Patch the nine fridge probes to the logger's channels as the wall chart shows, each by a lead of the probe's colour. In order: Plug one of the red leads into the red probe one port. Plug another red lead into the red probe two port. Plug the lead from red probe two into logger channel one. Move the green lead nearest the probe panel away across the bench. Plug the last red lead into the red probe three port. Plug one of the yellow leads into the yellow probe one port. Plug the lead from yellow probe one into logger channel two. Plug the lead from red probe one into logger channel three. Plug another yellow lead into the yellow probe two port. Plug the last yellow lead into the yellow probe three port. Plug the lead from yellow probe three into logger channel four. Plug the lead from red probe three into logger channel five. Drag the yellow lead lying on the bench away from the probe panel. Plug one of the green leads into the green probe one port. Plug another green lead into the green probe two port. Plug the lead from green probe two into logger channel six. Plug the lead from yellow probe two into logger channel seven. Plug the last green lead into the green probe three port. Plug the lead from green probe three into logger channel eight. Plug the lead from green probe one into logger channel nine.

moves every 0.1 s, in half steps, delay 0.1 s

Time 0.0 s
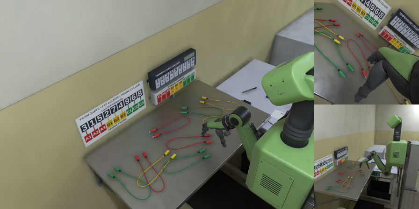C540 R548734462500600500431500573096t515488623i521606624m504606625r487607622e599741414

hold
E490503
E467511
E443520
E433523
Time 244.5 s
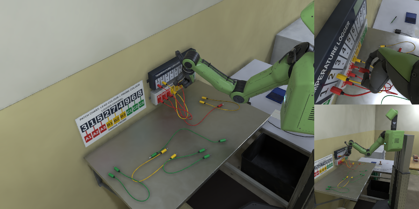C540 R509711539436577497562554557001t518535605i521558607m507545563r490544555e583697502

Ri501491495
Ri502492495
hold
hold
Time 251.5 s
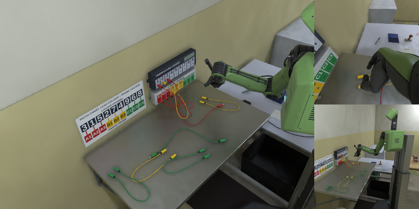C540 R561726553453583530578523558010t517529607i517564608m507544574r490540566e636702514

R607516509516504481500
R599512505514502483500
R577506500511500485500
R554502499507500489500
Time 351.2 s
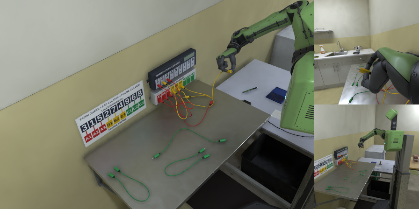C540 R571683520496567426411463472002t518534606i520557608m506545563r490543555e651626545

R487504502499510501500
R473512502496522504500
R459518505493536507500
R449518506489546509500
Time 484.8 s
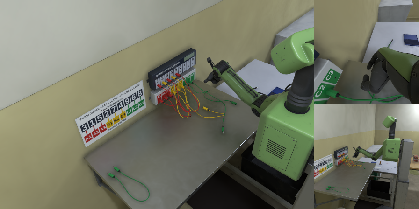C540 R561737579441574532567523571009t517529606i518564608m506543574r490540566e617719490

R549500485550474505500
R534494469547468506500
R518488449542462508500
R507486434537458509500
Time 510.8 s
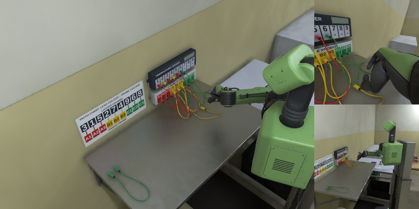C540 R554728531459582539543480588009t517530606i518564608m506543574r490541566e634708505

hold
hold
hold
R510512493494506500500
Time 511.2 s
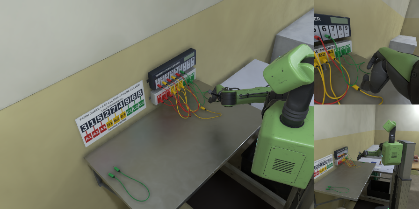C540 R555728531459582539544480588009t517530606i518564608m506543574r490541566e634708505

R520528488490512499500
R515548493484516496500
R506558500482516493500
R496554501482512493500
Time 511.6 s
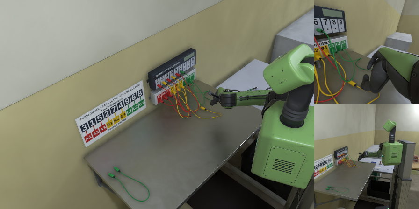C540 R558735529463586536551486585009t517530606i518564608m506543574r490541566e633716499

R493540501486508494500
R494520500
R497506500
hold
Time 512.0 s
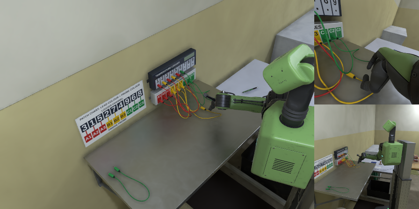C540 R557743530468590530555492583009t517530606i518564608m506543574r490541566e630722496

R501500499500500500500
R499502501
R489518509494502497500
R482534516489504497500
R479546516487504499500
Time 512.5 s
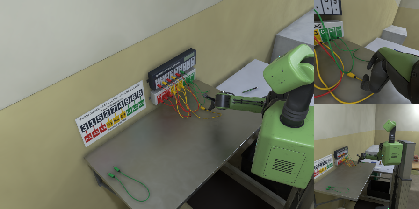C540 R556745531469591528555494583009t517530606i518564608m506543574r490541566e627725494

R482548513489502500500
R487542507492500500500
R493532504494500500500
R489518509
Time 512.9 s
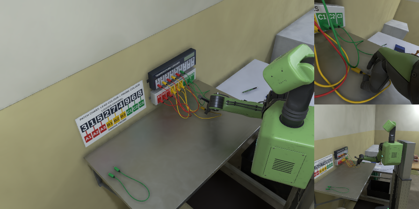C540 R552755533470593521556499583009t517530606i518564608m506543574r490541566e623729491

R482508516499500501500
R476502519499498501500
R479502516499498501500
R486502511
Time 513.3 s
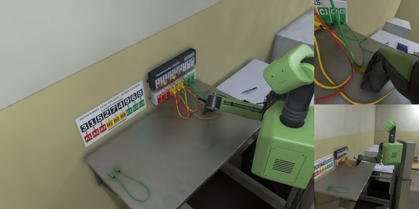C540 R548756536469593520556501583008t517530606i518564607m506543574r490541566e619730491

hold
hold
Ri499500501
Rt500504501i500496501
hold
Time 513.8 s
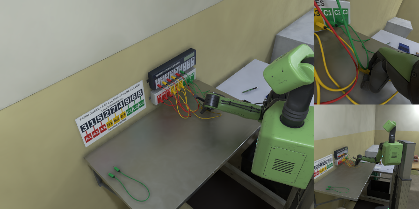C540 R547756537468593519556502583007t517531606i518563608m506543574r490541566e619730491

Rt500504500i500495500
Ri501495500
Rt500499499i500499499
Rt501503497i501496497m500500498r500500499
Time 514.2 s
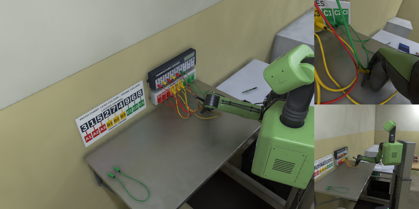C540 R547756537468593519556502583003t518533607i518559608m506543574r490541566e618730491

Rt501508496i501493496m500500497r500500497
Rm500500497
Rt500504499i501495499m500500497r500500497
Ri500496499m500500497r500500497
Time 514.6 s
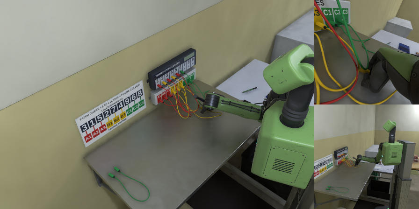C540 R547756537469593519556502583001t518534605i518558607m506543570r490541562e619730491

Rm500500497
Rt501505498i501495498m500500497r500500497
Rt501506497i501494497m500500497
R508500494t501512494i502489494m500500497r500501498
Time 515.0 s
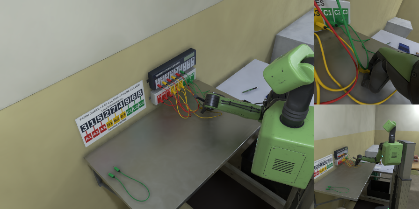C540 R547756537469593519556502583002t518534606i518558607m506543566r490541559e619730491

R521498484501502499500t502519489i504483489m500501498
R531494474504502499500t503520488i504482489m500501498r500501498
R536492468t502515492i503486492m500501498r500501498
R543480464507500499500t502510495i502490495m500501497r500501498
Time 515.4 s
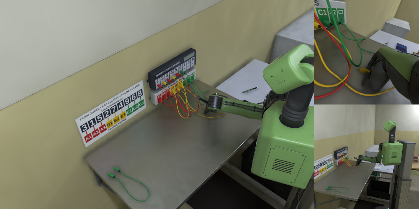C540 R553755532469593522556500583001t517535605i519557607m506545564r490542557e625728491

R550456457511500500500t502508496i502492496m500501498
R534434460516496507500t502510495i502490495r500501499
R501426470517488517500t502513493i502488493m500500501
R473438479513484521500t502515491i502486491
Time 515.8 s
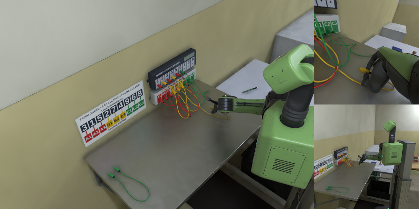C540 R559743525463588530553494584002t518535606i519557607m506545562r490543555e635720496

R462464482504486521500t502514492i502487492
R467484488500492514500t501510495i501491495m500500499
R484496493499496507500t501509496
hold
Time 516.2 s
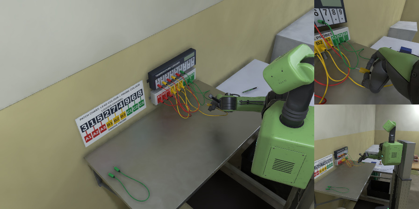C540 R553738522452583529548498588001t518535605i518558607m506545562r490543555e634719496

Rm500500501
hold
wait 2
R499500499
hold
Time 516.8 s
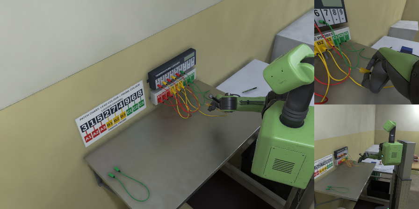C540 R553738522452583528548498588002t518535606i519557607m506545563r490543555e634719496

hold
hold
B500500497
B500500485
B500500468
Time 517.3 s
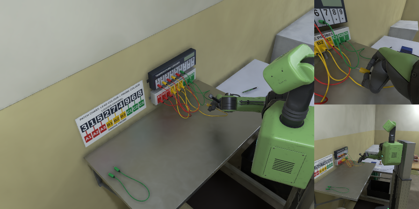C540 R554738523452583529549498587002t518535606i519557607m506545563r490543555e635720495

R503500500 B500500452
B500500440
B500500431
B500500428
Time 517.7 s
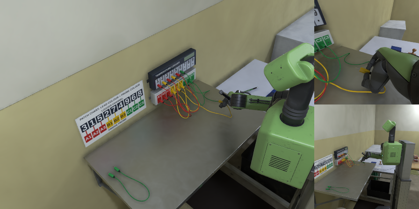C540 R577738529458583536563498578002t518535606i519557607m506545563r490543555e652719489

B500500429
B500500435
B500500445
B500500459
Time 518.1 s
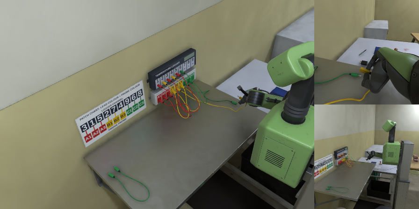C540 R603738531465583544576498565002t518535606i519557607m506545563r490543555e669719477

B500500474
hold
R497498501
hold
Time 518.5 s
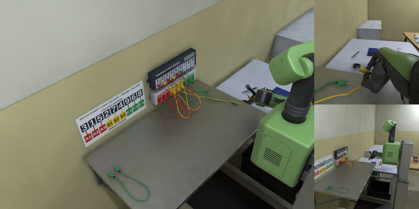C540 R609738531467583545579498561002t518534606i519557607m506545563r490543555e673719474

hold
hold
hold
hold
R480492507500496504500
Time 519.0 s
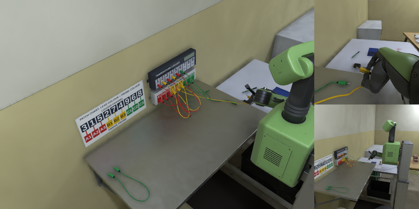C540 R609738531467583545579498561002t518534606i519557607m506545563r490543555e673720474

R456482515502494511500
R431470523503490516500
R415460528504486518500t502511495
R403448530505482521500t502513493i502488493
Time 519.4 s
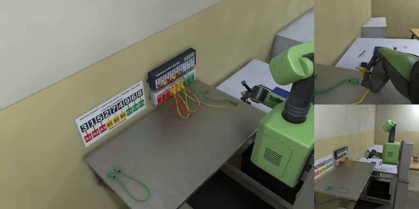C540 R596732536456578544575505567002t518535606i519557607m506545563r490543555e660728476

R401442529507482522500t503515492i503486492
R402436527507482520500t503517490i501484489
R404434528506482517500t504520488i499483487
R404436532503484516500t504521486i503481486
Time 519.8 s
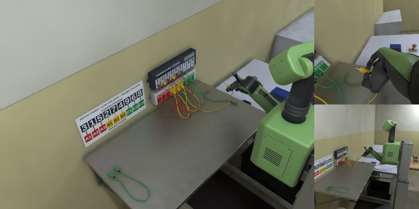C540 R575719542440569540564512576001t518535605i519557607m506545563r490543555e637734481

R402440538498486512500t504521487
R403456549485490505500i504481487
R403474558472492500500
R407490555462496494500
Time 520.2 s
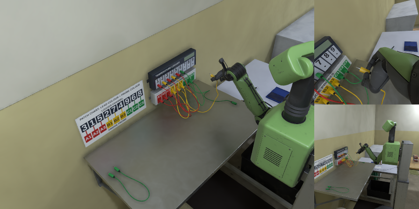C540 R554710551434570527557523579001t518535605i519557607m506545563r490543555e609728490

R415500549455496489500
R431508542457500488500
R445512539461504490500
R463510531469506492500
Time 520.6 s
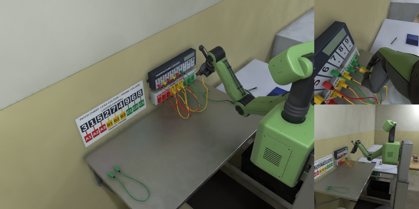C540 R538711560439579503558542569001t518535605i519557607m506545563r490543555e588711497

R476504523477506493500
R487502518484506496500
R491500514488504498500t503519489i504482488
R495500507t503515492i503486491m500500499
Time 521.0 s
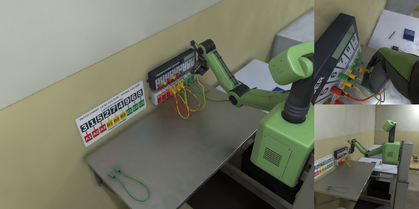C540 R534712563442581494562549561001t518535605i519557607m506545563r490543555e583701501

Rt502511495i502490494m500500498r499501499
Rt502508496i502492495m500500499
hold
Rm500500501r500499501
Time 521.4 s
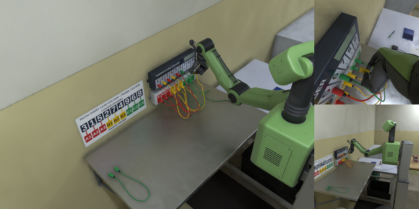C540 R534711563442581494562549561002t519535606i519558607m506545561r489544555e583701501

hold
R502500501
hold
R503500499500500500500
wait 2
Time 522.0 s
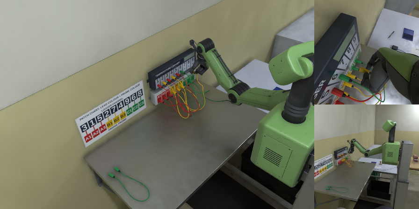C540 R534712564442581494563549561002t519535605i519558607m506545562r489543556e583701501

hold
R496498505498500499500
R490498509496500499500
R487498512
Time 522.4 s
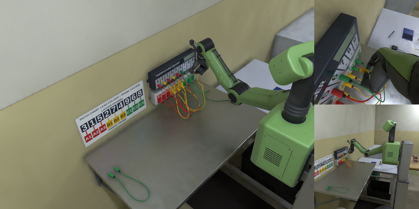C540 R533711564442581493563550560002t519535605i519558607m506545562r489543556e582699502

R488500510498500499500
R489500511498498499500
R490498509496498499500
R490498509
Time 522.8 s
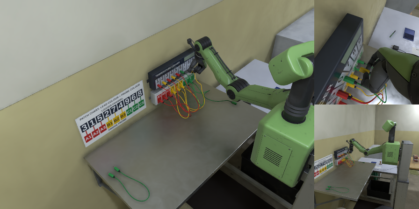C540 R531711567443581490562551559002t519535605i519558607m506545562r489543556e580695503

R489500507497500501500
R491500507
R493498506
R496498505
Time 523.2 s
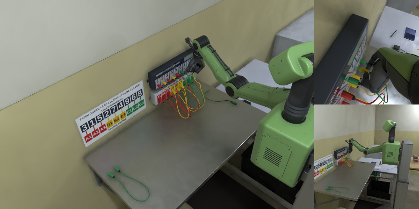C540 R529711568443581489562552559002t519535605i519558607m506545562r489543556e579692503

R496500505
R496500505
R497500503498500499500
R497500501
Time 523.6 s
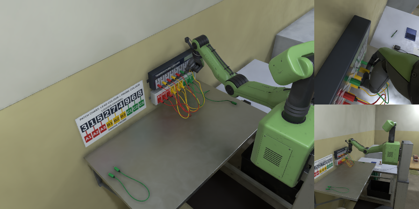C540 R528711569443581489562552559002t519535605i520558607m506545562r489543556e579690503

R497500501500500500500
hold
R500500500
hold
R499500502
